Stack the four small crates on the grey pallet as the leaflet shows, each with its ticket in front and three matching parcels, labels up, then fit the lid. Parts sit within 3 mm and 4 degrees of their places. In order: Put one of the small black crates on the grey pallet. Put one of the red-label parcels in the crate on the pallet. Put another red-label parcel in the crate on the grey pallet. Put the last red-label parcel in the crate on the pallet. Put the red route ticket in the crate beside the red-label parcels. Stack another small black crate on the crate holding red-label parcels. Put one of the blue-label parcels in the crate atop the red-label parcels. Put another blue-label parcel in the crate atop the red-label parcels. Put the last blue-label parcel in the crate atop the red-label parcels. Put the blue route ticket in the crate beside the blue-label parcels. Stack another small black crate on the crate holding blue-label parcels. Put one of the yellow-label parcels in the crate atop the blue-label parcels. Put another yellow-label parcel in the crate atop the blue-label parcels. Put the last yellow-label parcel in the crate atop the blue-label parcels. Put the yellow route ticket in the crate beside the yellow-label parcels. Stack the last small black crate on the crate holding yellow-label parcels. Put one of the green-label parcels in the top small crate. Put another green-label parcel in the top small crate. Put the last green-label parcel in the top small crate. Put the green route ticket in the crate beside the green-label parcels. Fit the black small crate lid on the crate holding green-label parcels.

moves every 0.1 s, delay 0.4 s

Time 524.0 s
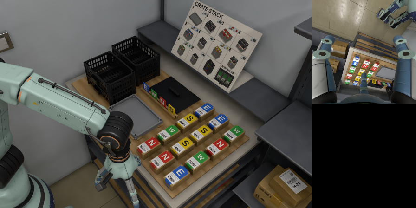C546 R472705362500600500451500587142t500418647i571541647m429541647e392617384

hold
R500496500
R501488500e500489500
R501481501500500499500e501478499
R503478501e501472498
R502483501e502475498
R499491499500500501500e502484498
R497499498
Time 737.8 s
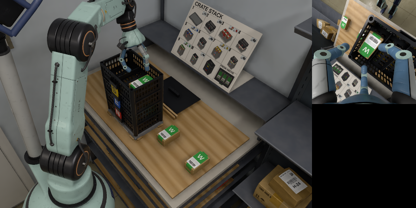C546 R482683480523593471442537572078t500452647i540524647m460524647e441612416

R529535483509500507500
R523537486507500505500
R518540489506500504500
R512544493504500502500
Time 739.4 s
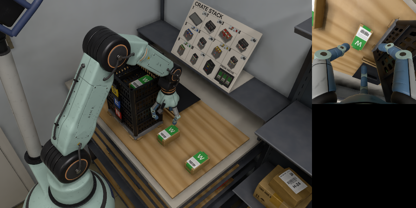C546 R509742463500600500438500578077t500453647i540524647m460524647e464620418

hold
hold
hold
hold
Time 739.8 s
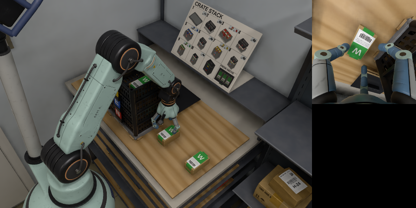C546 R510757463500600500438500578077t500453647i540524647m460524647e470627424

R501504499t500495500i505502500m495502500
R500509498
R500514498
R500516499
R500514500
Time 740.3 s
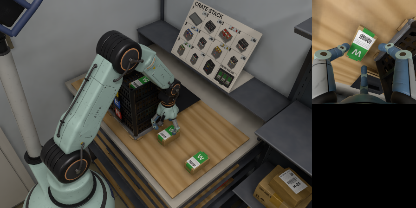C546 R509757463500600500438500578077t500453647i540524647m460524647e470627424

R500509500
R500504500
hold
hold
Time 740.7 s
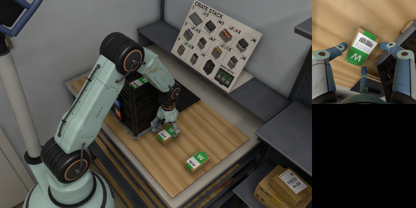C546 R509763462500600500438500578087t500448647i545526647m455526647e473630426

Rt500506500i495497500m505497500
Rt500512500i490494500m510494500
Rt500512500i490494500m510494500
Rt500499500i490494500m506497500
Rt500504499i497497499m503497499
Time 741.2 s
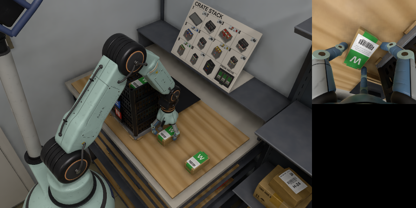C546 R509765462500600500438500578087t500448647i545526647m455526647e474631427

Rt500510498i493494498m508493498
R500499500t500517497i491492497m512490497
R500493500
R500485500t500518496i490489497m511489497
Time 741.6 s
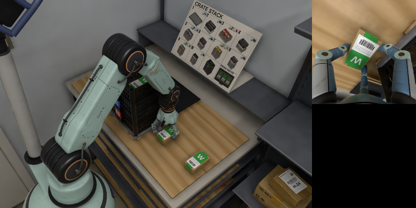C546 R509765462500600500438500578072t500454647i537523647m462523647e474631427

R500471501t500517496i491488497m507489497
R499460501t500516497i493487497m504489498
R497451502
R496449502i497487498m502488498
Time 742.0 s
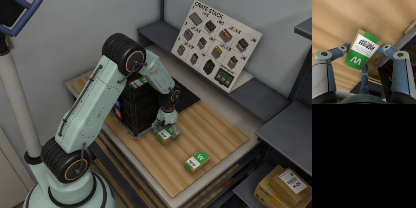C546 R509764462500600500438500578066t500455647i533522646m468521646e473630426

R496447503500500501500
R497447503501500501500
R497447503i498487498m501488498
R496447503
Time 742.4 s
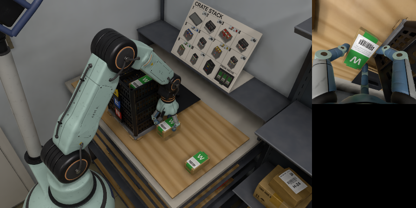C546 R509748463500600500438500578063t500454647i530521645m470520646e466622420

R496447503i499487499m500488499
R497448503500500501500
R496449504
R493453506
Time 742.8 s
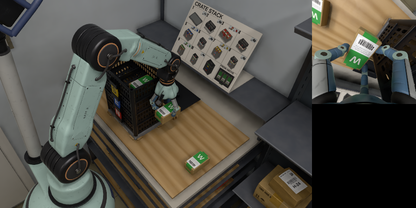C546 R508725464500600502438499578063t500454647i531520645m470520646e457614411

R489455510501500501500
R484459514502500502500
R477468520503499503500
R471479526503499503500
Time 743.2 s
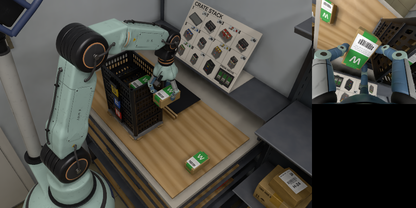C546 R506702465500600502438498578063t500453647i531520646m470519646e450610405

R467485531503500503500
R463486533504500504500
R462487533505500504500
R463486534505500504500
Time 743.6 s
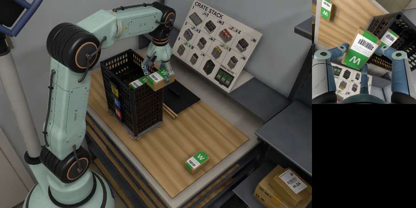C546 R499685472497600505438495578063t500453647i531520646m470519646e446608402

R462486534505500504500
R463488533504500504500
R465494531504500504500
R469504528504500503500
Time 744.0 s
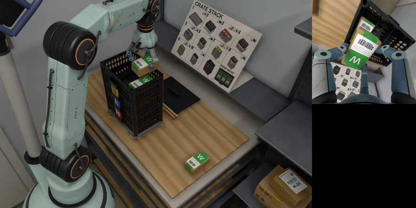C546 R483678486493599510438488578063t500453647i531520646m470519646e443608405

R476518522504500503500
R483530516
R492538508
R498541503
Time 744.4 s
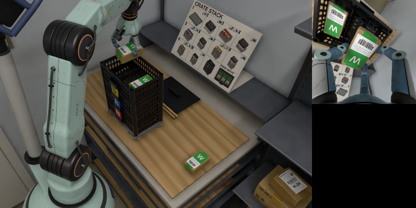C546 R467674500488598516439480577063t500453647i531520646m470519646e441609410

R500532500
R501520499
R501509499
hold
